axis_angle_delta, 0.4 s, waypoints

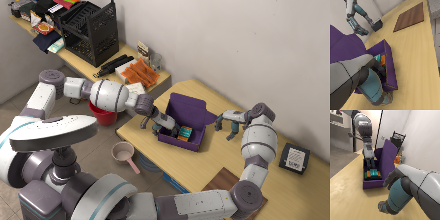R 760 -270 1038, -23 10 -97, 29 96 3, 50, tips 21 23 153, 30 93 155, 6 93 155. L 647 7 929, 5 12 -99, -57 82 7, 60, tips 22 -17 153, 30 -98 154, 6 -98 154. Base. Camera -294 -599 2486, 53 34 -77, 57 -82 3

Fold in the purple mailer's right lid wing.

right position: 2.2 -0.1 0.5; rotation: 0.23 0.53 -0.82 16.9; gripper: 5.0; thumb: 0.0 0.0 0.0; index: 0.0 0.0 -0.1; middle: 0.0 0.1 -0.1
left position: -0.1 0.0 -1.7; rotation: -0.21 -0.88 -0.43 0.2; gripper: 6.0; thumb: 0.0 0.0 0.0; index: 0.0 0.0 0.0; middle: 0.0 0.0 0.0
base: 0.0 0.0 0.0
